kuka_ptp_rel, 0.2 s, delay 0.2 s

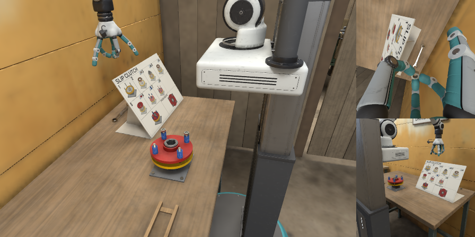R joints 4 28 102 0 50 28, 595 -39 326, 0 -1 -100, 85 -53 0, 15, tips 0 -16 132, 97 -31 141, 9 12 133, -9 12 133, -98 -31 140. Torso joints 893. Base. Camera 19 810 591, 28 -81 -51, -95 -30 -4

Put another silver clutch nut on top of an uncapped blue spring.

PTP_REL {A1 -4.74, A2 -1.54, A3 4.75, A4 -0.63, A5 -3.29, A6 9.58}
GRIP(0.5)
